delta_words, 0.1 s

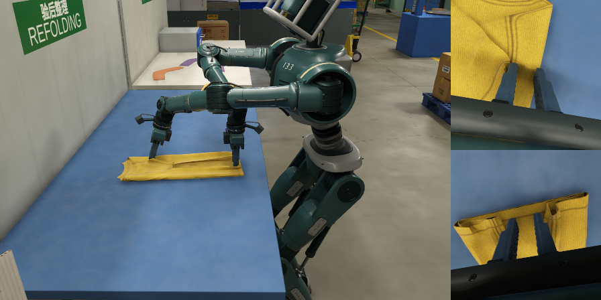R 32 654 1265, -1 100 0, 9 0 -100, 22. L -285 650 1312, -34 94 -4, -10 0 100, 24. Base. Camera 1477, 0 43 90, 100 1 0

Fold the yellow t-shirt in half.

R left 1 up 3 away 10 L left 1 up 1 away 13 tipaway 0 B500500500
